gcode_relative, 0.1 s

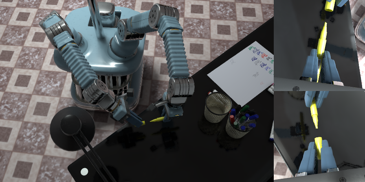R 576 307 665, 15 68 -72, 84 30 46, 13. L 542 417 664, 6 -18 -98, -94 -35 0, 13. Camera 1011 410 1688, -49 -11 -87, -13 99 -5

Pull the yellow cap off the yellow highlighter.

T1 G91 G1 X0.3 Y-0.6 Z-8.9 A-0.5 B2.3 C-2.4 S0.5
T2 G91 G1 X-0.7 Y0.3 Z-9.2 A0.0 B0.0 C0.0 S0.0
